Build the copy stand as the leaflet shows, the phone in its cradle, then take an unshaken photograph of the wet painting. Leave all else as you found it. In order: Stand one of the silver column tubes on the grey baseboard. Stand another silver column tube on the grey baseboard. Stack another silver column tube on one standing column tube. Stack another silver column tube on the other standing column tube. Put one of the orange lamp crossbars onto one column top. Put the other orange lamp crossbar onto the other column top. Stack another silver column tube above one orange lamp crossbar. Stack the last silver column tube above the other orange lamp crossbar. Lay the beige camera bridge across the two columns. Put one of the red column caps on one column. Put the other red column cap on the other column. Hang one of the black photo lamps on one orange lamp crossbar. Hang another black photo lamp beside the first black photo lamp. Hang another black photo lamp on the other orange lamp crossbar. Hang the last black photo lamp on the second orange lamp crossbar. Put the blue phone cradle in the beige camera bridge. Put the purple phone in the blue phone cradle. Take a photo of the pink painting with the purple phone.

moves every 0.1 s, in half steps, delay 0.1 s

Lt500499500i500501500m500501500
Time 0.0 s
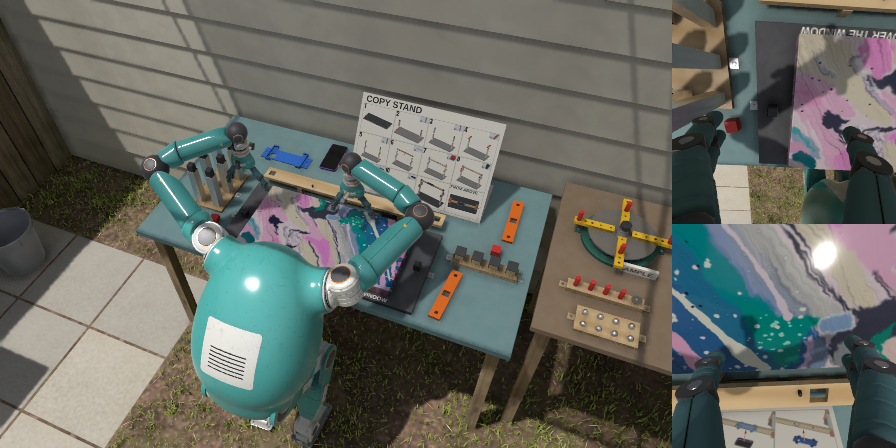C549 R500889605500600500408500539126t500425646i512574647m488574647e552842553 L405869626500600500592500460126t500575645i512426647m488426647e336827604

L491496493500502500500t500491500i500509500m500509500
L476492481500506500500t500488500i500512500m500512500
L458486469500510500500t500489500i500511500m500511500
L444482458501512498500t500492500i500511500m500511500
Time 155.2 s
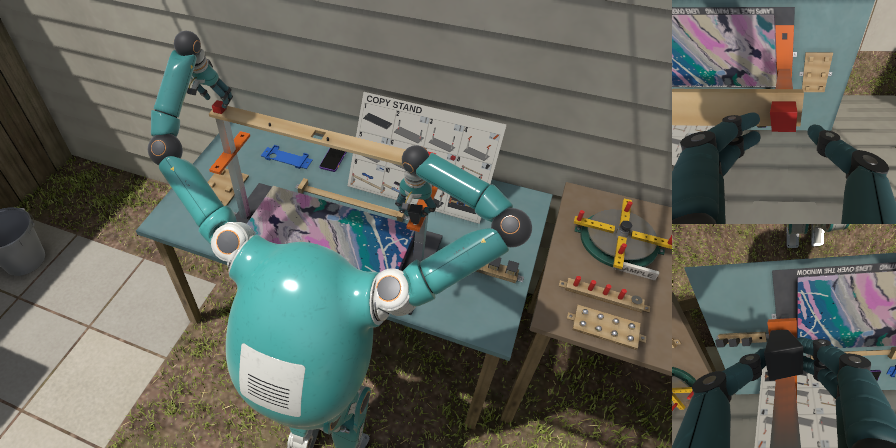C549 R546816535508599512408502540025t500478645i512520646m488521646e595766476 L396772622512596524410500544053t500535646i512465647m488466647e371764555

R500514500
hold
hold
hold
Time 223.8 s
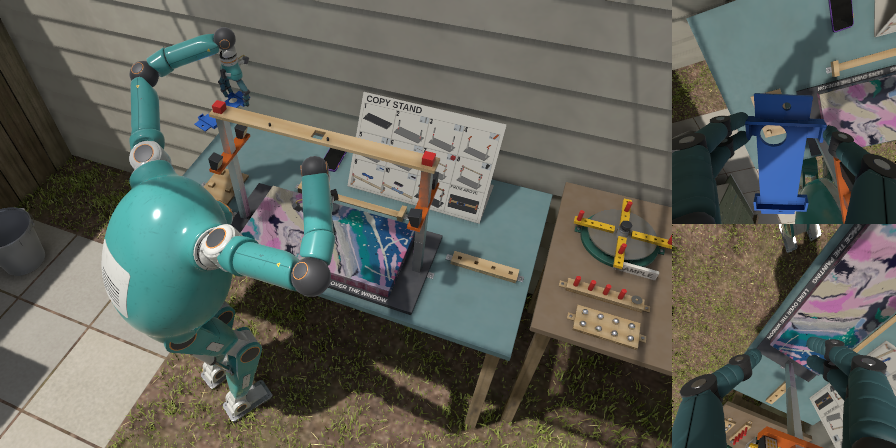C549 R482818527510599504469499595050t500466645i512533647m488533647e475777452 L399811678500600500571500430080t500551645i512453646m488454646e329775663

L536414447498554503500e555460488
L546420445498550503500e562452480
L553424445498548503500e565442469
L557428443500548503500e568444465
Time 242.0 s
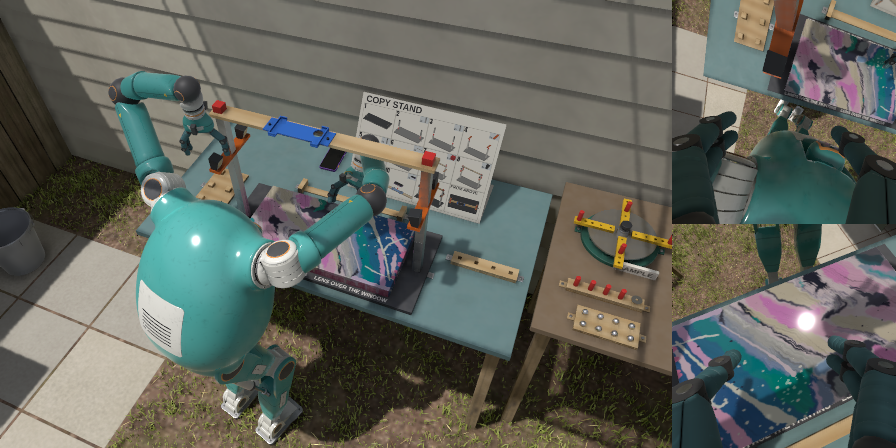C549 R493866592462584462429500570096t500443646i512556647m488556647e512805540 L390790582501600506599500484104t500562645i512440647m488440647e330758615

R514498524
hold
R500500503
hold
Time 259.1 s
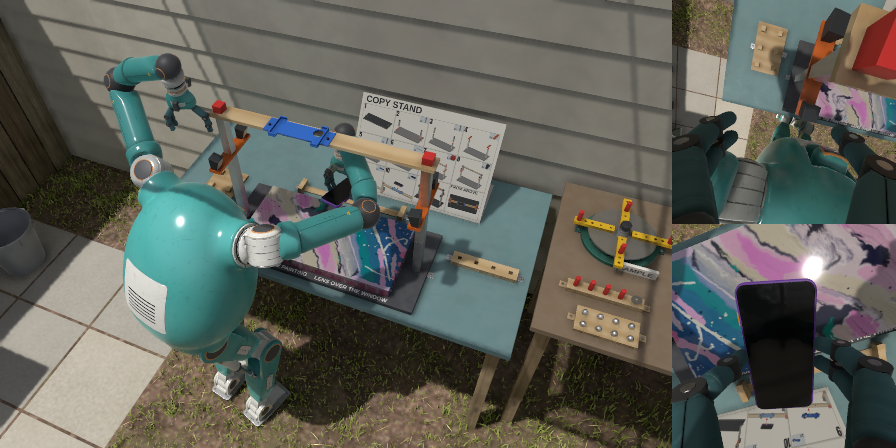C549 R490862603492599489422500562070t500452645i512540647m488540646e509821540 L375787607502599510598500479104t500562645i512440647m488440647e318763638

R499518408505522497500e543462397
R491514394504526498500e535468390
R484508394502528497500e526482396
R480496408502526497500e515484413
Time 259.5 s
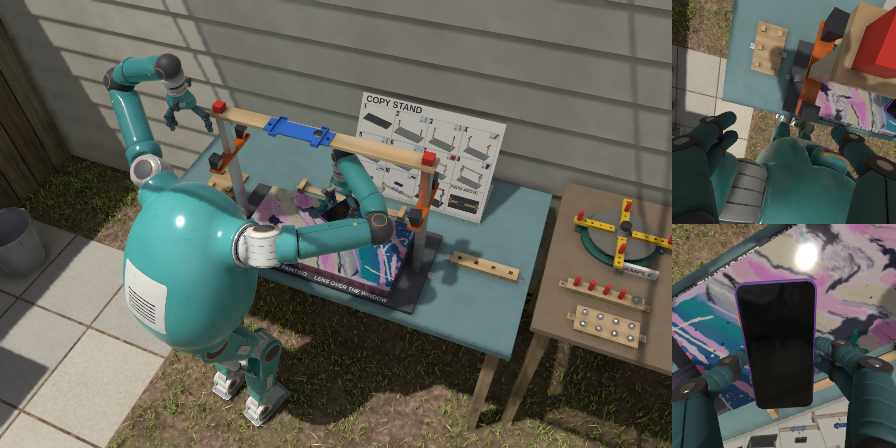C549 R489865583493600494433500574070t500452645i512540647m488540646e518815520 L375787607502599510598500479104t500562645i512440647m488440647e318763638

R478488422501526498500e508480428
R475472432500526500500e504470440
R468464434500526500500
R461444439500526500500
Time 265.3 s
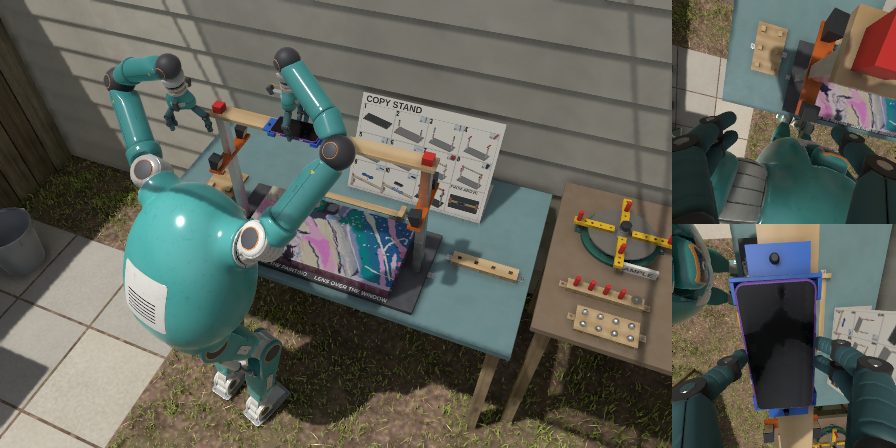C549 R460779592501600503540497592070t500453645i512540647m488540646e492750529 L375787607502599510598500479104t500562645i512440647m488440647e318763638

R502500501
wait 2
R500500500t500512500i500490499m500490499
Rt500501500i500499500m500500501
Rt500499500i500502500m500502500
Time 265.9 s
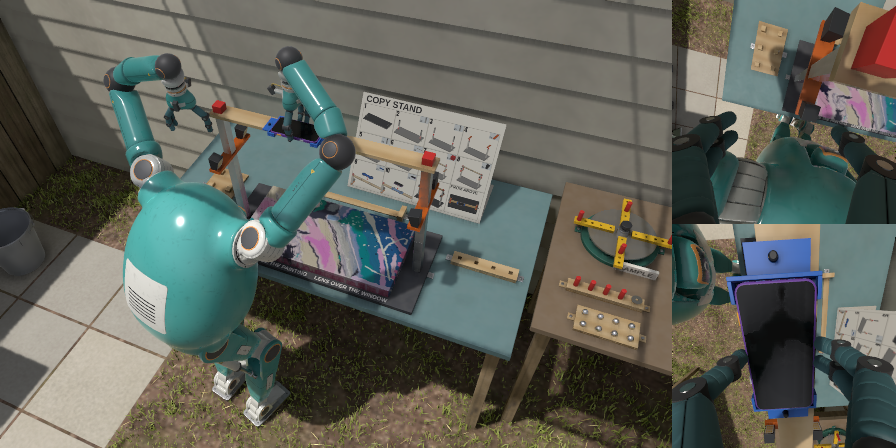C549 R460779592500600501540498592070t500452645i512540647m488540646e491750530 L375787607502599510598500479104t500562645i512440647m488440647e318763638

Rt500498500i500503500m500503500
Rt500497500i500504500m500503500
Rt500493500i500511500m500510500
Ri500510500
Rt500498500i500507500
Rt500502500
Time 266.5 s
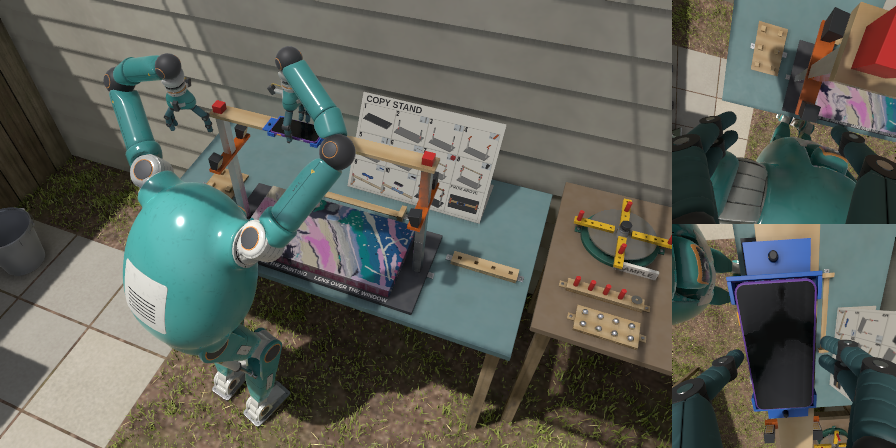C549 R460779592500600501540498592084t500446645i512548647m488547647e491750530 L375787607502599510598500479104t500562645i512440647m488440647e318763638

hold
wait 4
R508500496
R523502487e509500482
R533504480497500500500
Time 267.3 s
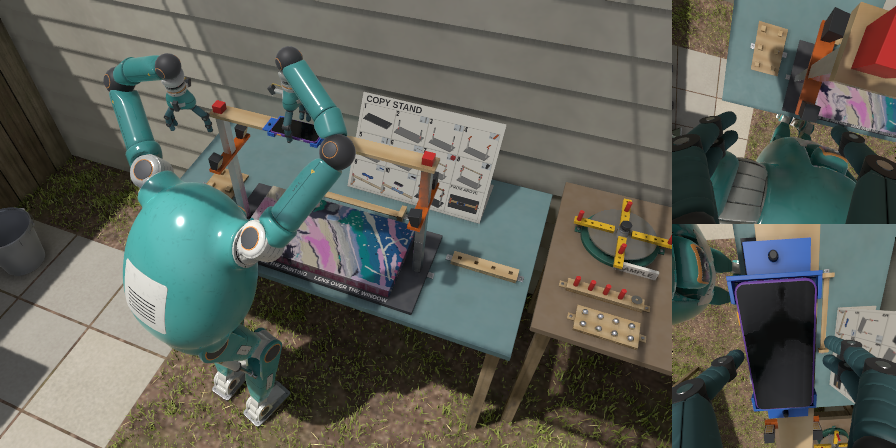C549 R461779592500600501540498592088t500447645i512552647m488552647e492750530 L375787607502599510598500479104t500562645i512440647m488440647e318763638

R536502480
R525502487497498500500
R512500494
R501500498500500500500
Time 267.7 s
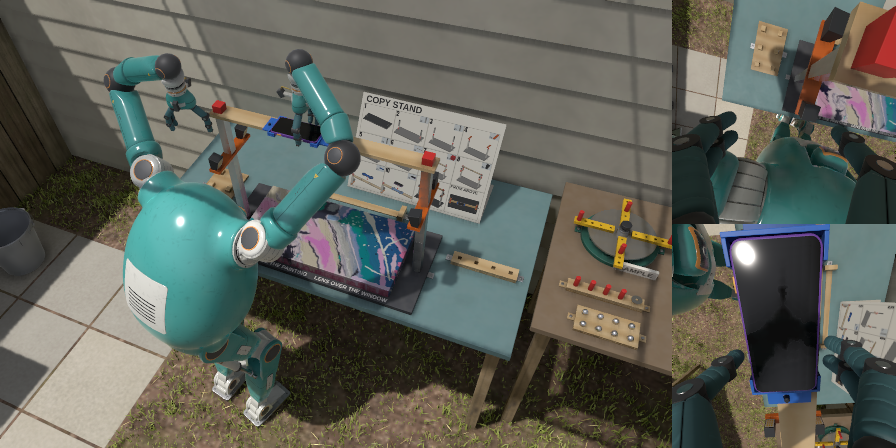C549 R467780589500600500540500592088t500447645i512552647m488552647e495751526 L375787607502599510598500479104t500562645i512440647m488440647e318763638

hold
hold
Rt500506500i500496500m500496500
hold
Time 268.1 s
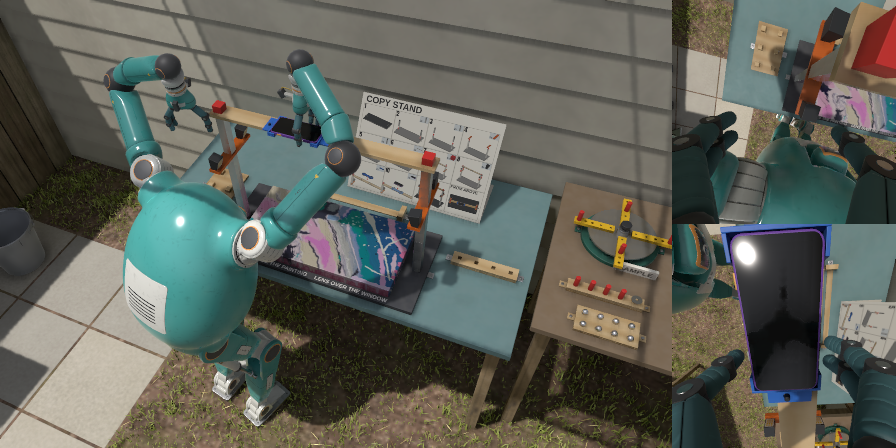C549 R467780588500600500540500592088t500447645i512552647m488552647e495752526 L375787607502599510598500479104t500562645i512440647m488440647e318763638

Ri500496500m500495500
Ri500496500m500495500
Rt500497500i500496500m500495500
Ri500496500m500495500
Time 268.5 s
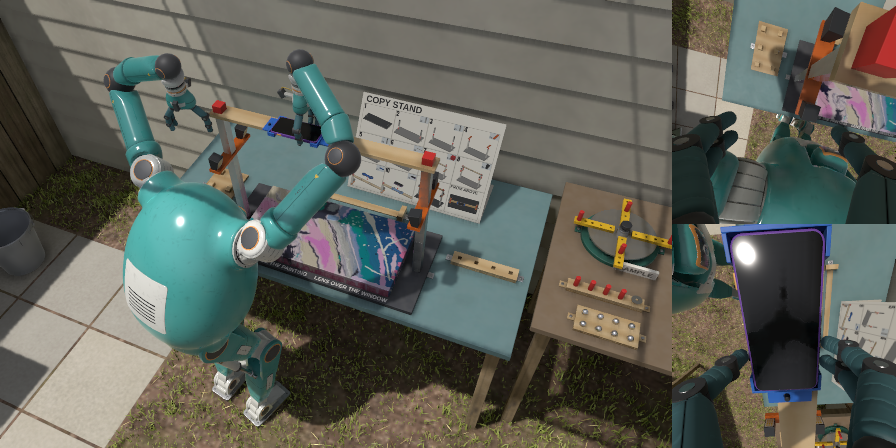C549 R467780588500600500540500592079t500452645i512548647m488548647e495752526 L375787607502599510598500479104t500562645i512440647m488440647e318763638

Ri500495500m500495500
Ri500495500m500501500
R500500500i500495500
Ri500500499
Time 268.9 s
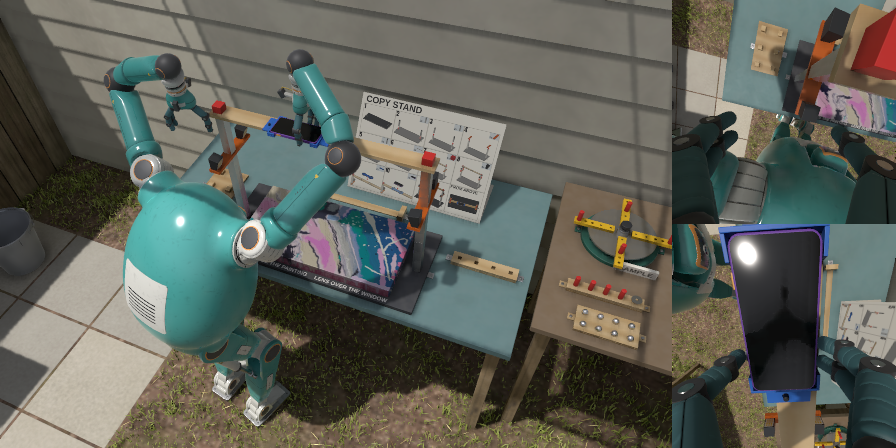C549 R467780588500600500540500592077t500449645i512543647m488543647e495752526 L375787607502599510598500479104t500562645i512440647m488440647e318763638

Rt500507501i500497500m500496500
Rt500512500i500494499m500492499
Rt500514499i500491499m500489499
Rt500511499i500490499
Rt500512499i500488499m500490499
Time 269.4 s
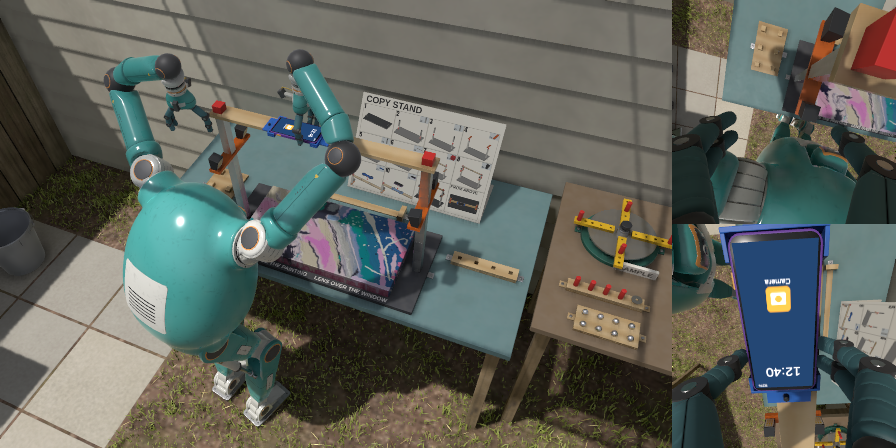C549 R468780588500600500540500592073t500452646i512542646m488542647e495752526 L375787607502599510598500479104t500562645i512440647m488440647e318763638

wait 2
Rt500506500i500494500m500495500
Rt500501500i500501500m500501500
Rt500499500i500502500m500502500
Rt500497500i500503500m500503500
Rt500496500i500503500m500503500
Rt500492500i500509500m500509500
Rt500495500m500508500
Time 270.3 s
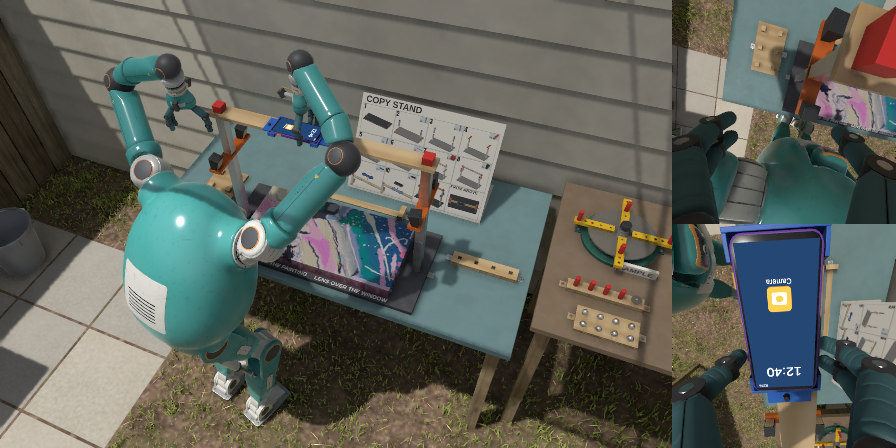C549 R467780588500600500540500592078t500450645i512545647m488545646e495752526 L375787607502599510598500479104t500562645i512440647m488440647e318763638

Rt500498500i500506500
hold
hold
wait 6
R498490503
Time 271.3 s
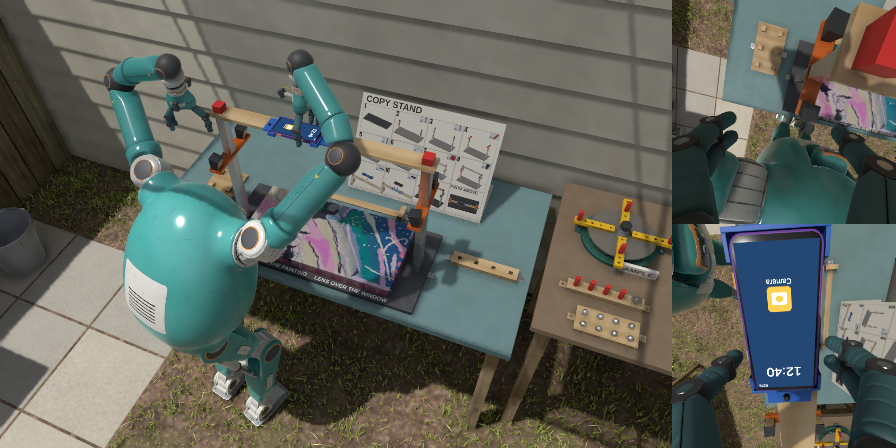C549 R467780588500600500540500592090t500445645i512553647m488553647e495752526 L375787607502599510598500479104t500562645i512440647m488440647e318763638

R497474508
R490470525
R479484550
R471496566
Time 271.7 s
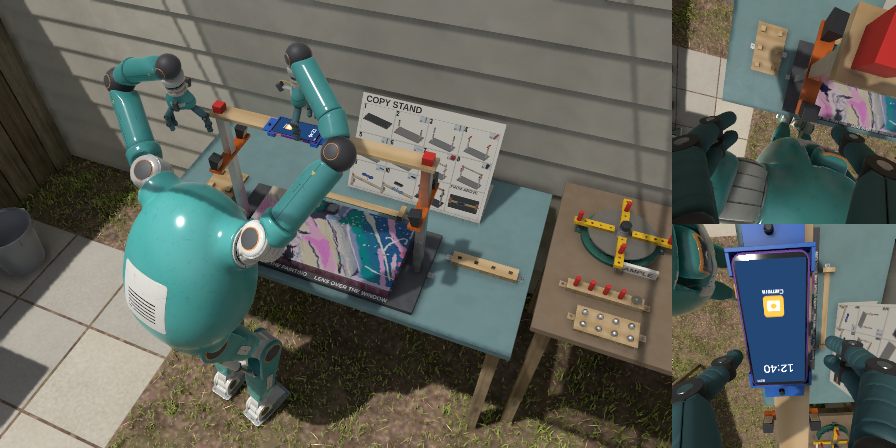C549 R467776591500600500540500592090t500445645i512553647m488553647e492750529 L375787607502599510598500479104t500562645i512440647m488440647e318763638

R471500569
R477504556e463496544
R486512534
R493510515
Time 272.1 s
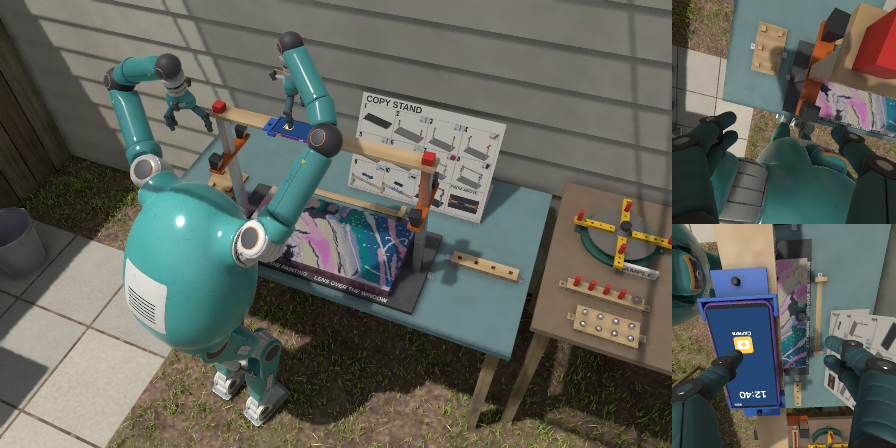C549 R460776605500600499540501592090t500445645i512553647m488553647e484749541 L375787607502599510598500479104t500562645i512440647m488440647e318763638

R499506504
hold
hold
R495494503t500501500
R487488507
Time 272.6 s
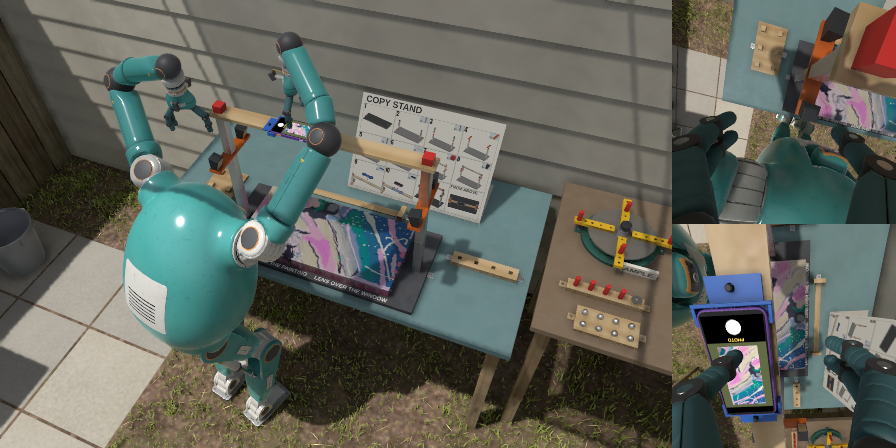C549 R460777606500600500540500592090t500445645i512553647m488553647e483750542 L375787607502599510598500479104t500562645i512440647m488440647e318763638

R474490510
R467496512
R473502512
R483506509
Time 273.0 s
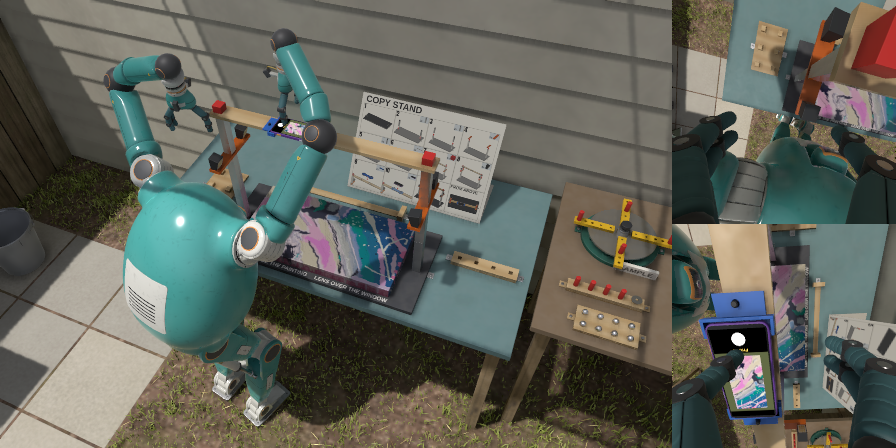C549 R456775608500600500540500592089t500446645i512553647m488553647e479749545 L375787607502599510598500479104t500562645i512440647m488440647e318763638

R492506504
hold
hold
hold
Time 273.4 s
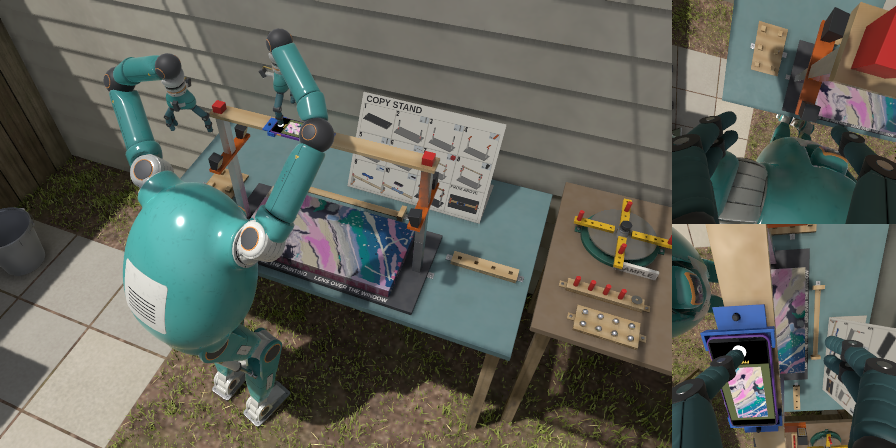C549 R453776609500600500540500592089t500446645i512553647m488553647e478749546 L375787607502599510598500479104t500562645i512440647m488440647e318763638

R500502500
hold
R500504500
hold
R500502500
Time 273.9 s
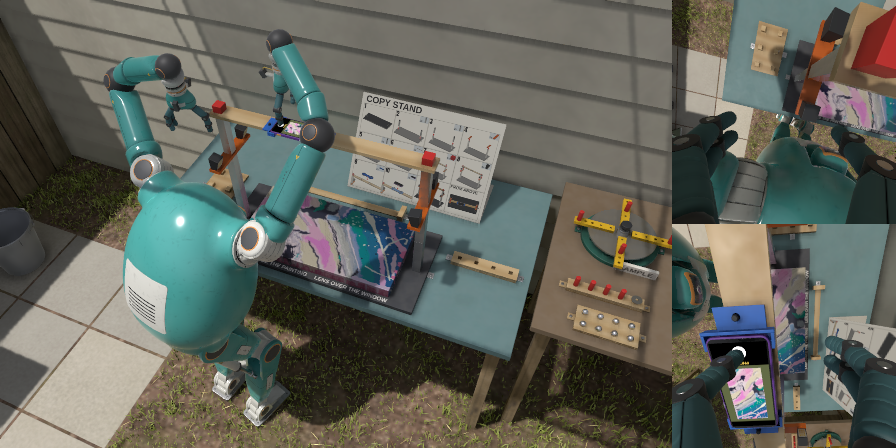C549 R453777609500600500540500592089t500446645i512553647m488553647e478749546 L375787607502599510598500479104t500562645i512440647m488440647e318763638

R500502500
hold
hold
hold
R500486500t500499500 L503514502500498500500
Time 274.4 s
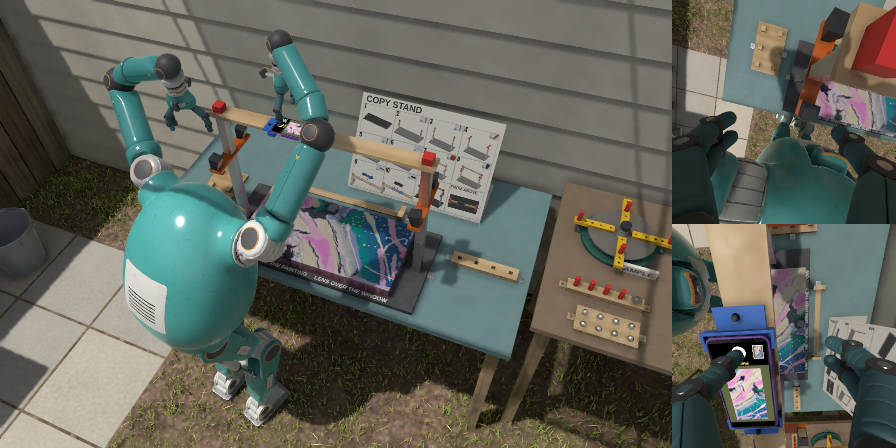C549 R453777609500600500540500592089t500446645i512553647m488553647e478749546 L375787607502599510598500479104t500562645i512440647m488440647e318763638

R499472494500498500500 L509526505500496500500
R491466470500492497500 L511534506500492500500
R483470441498486496500e508478461 L509534505500488500500
R473480421498482496500e519478446 L498524496500490500500
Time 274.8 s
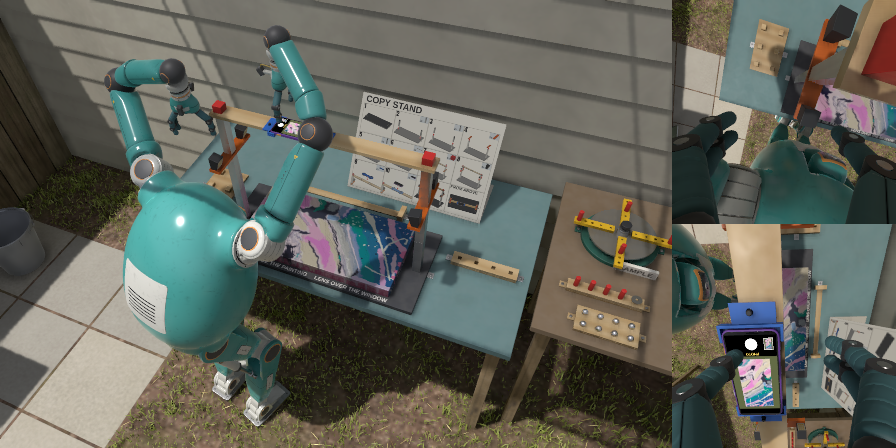C549 R452772607501600499537500593090t500446645i512553647m488553647e477748545 L376791608502599510598500482104t500562645i512440647m488440647e318764639

R465492412500480497500e525484446 L488512493
R463498408500478497500e528488445 L489504494500498500500
R466502407498478496500e524490447
R472502407498476496500 L500500500
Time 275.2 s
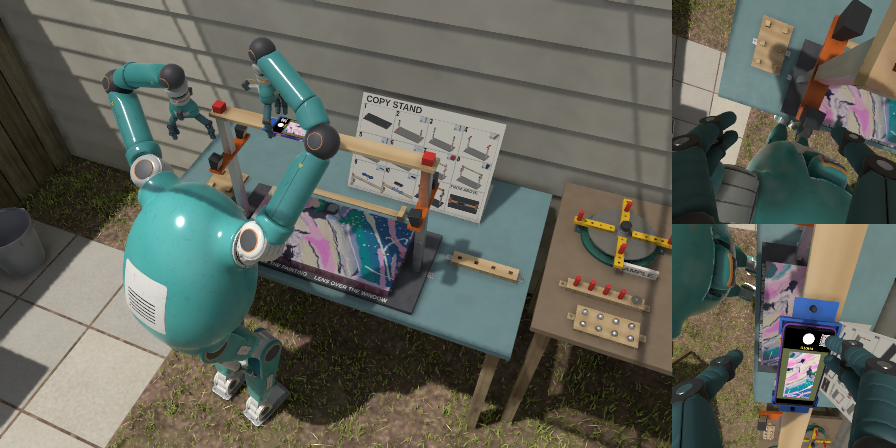C549 R446770588504600499523500597090t500445645i512553647m488553647e482744533 L375795607501599510599500487104t500562645i512440647m488440647e316766638

R478502404497474498500
R483498402500474497500
R485498402498474496500
R486498408498476496500e512496446
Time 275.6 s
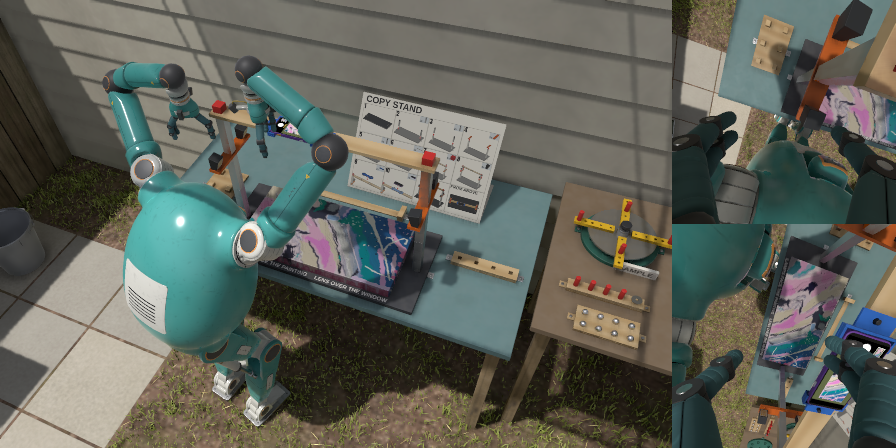C549 R440770565507600501503499600090t500445645i512553647m488553647e487743522 L375795607501599510599500487104t500562645i512440647m488440647e316766638

R484498416498480496500
R485498435500486497500
R489498456498492499500
R496498479497496500500e506504499
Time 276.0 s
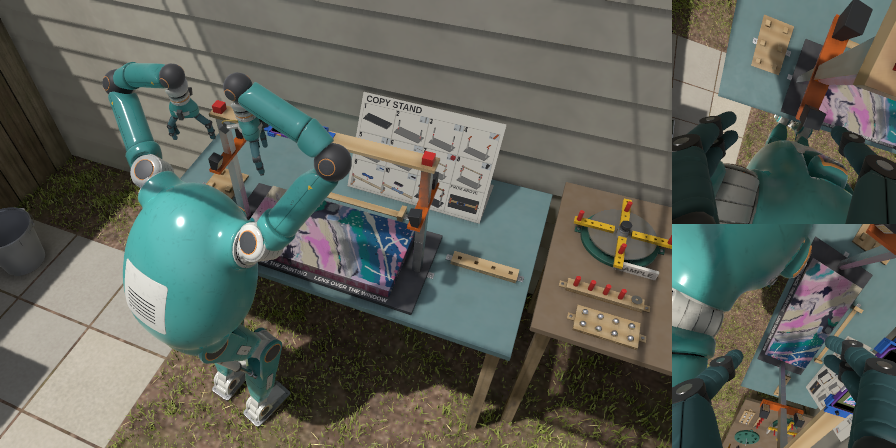C549 R437770549510599502489499599090t500445645i512553647m488553647e489742512 L375795607501599510599500487104t500562645i512440647m488440647e316766638

R499500494
hold
R500500500500500500500
B499500500
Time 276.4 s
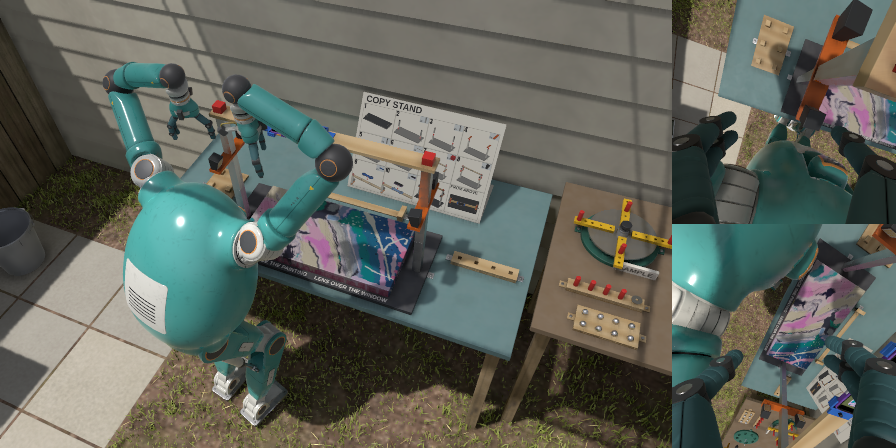C549 R437769547510599501488501599090t500445645i512553647m488553647e490742512 L375795607501599510599500487104t500562645i512440647m488440647e316766638

B491500500
B477500500
B461500500
B450500501
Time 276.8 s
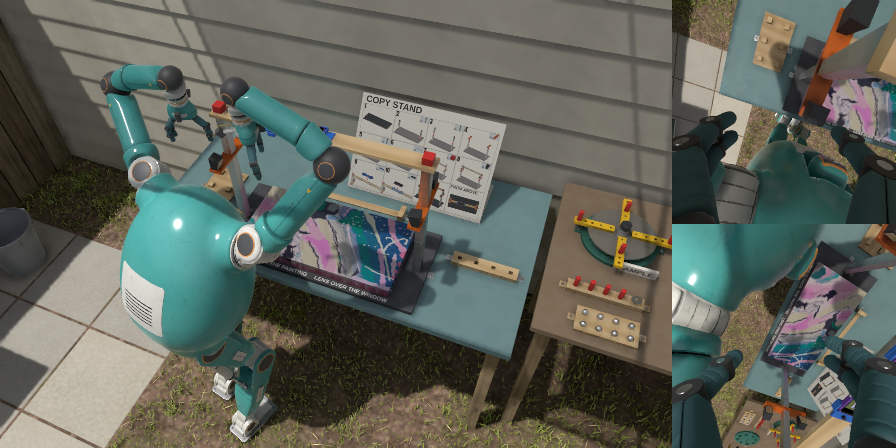C549 R436770545510600500488501599090t500445645i512553647m488553647e487742509 L373795605501600510599501487104t500562645i512440647m488440647e314766635

B445500501
B447500500
B455500500
B469500500
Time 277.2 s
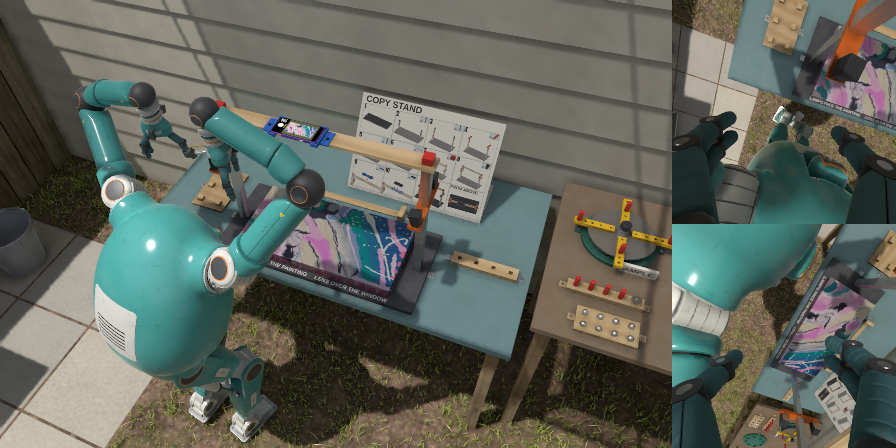C549 R419769524510599501488500599090t500445645i512553647m488553647e473742491 L357795584501599510599500487104t500562645i512440647m488440647e300766618

B486500500
hold
hold
hold
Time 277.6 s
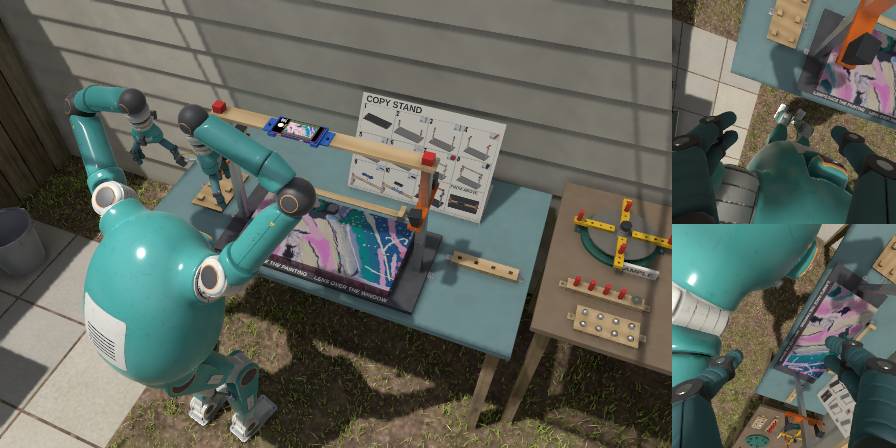C549 R416769520510599501488500599090t500445645i512553647m488553647e468742484 L353795580501599510599500487104t500562645i512440647m488440647e295766611

hold
hold
hold
hold
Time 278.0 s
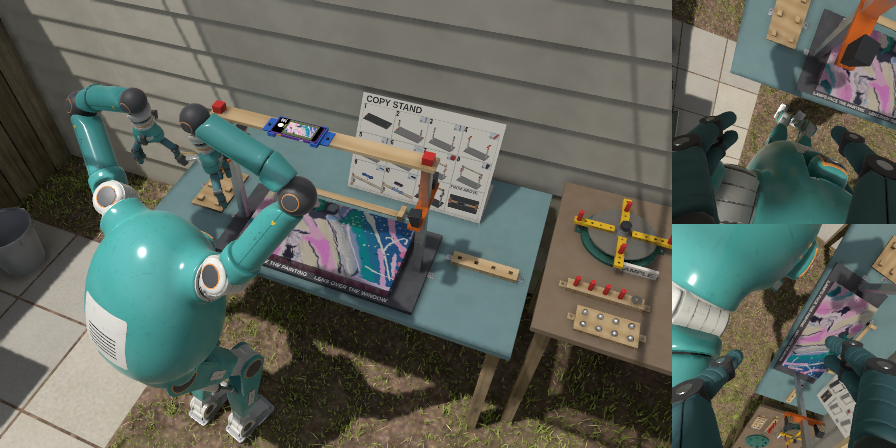C549 R416769520510599501488500599090t500445645i512553647m488553647e469742485 L353795580501599510599500487104t500562645i512440647m488440647e295766611

hold
hold
hold
hold
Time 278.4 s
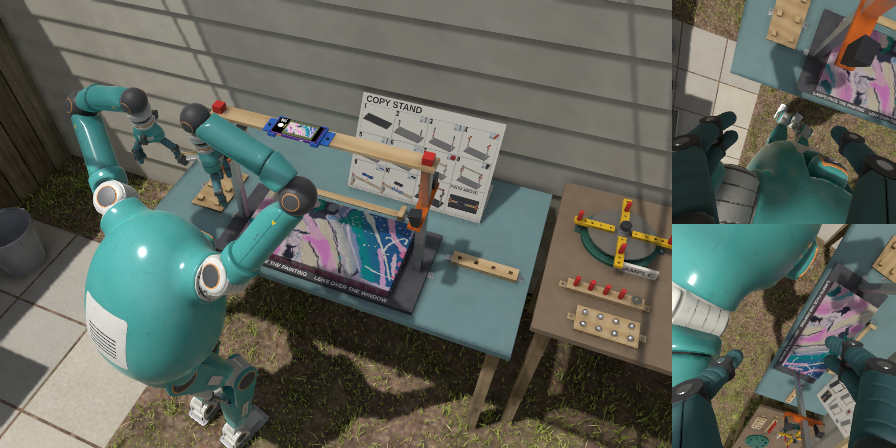C549 R416769520510599501488500599090t500445645i512553647m488553647e468742485 L354795580501599510599500487104t500562645i512440647m488440647e295766611

hold
hold
hold
hold
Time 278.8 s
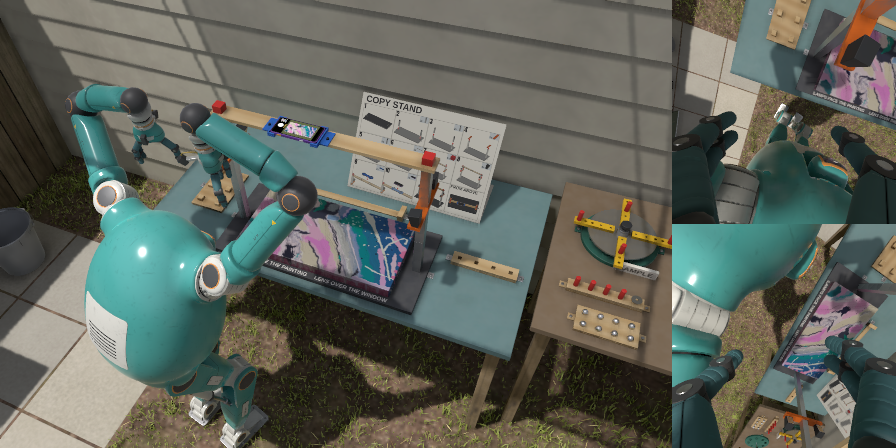C549 R416769520510599501488500599090t500445645i512553647m488553647e468742485 L354795580501599510599500487104t500562645i512440647m488440647e295766611

hold
hold
hold
hold
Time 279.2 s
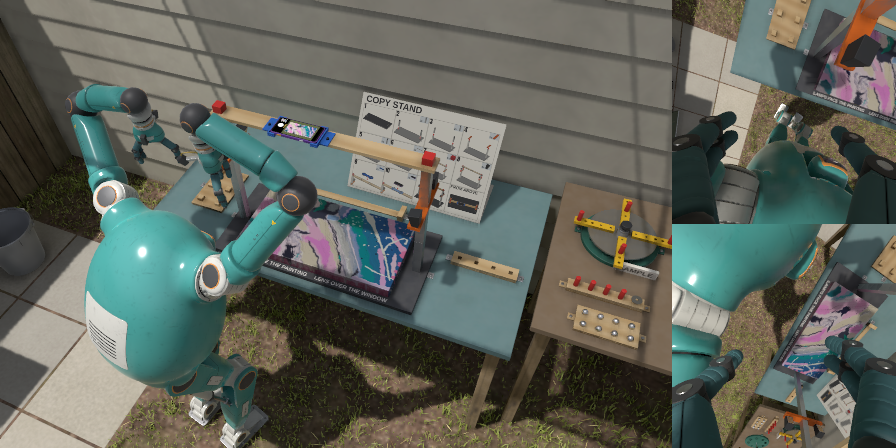C549 R416769520510599501488500599090t500445645i512553647m488553647e468742485 L354795580501599510599500487104t500562645i512440647m488440647e295766611

done
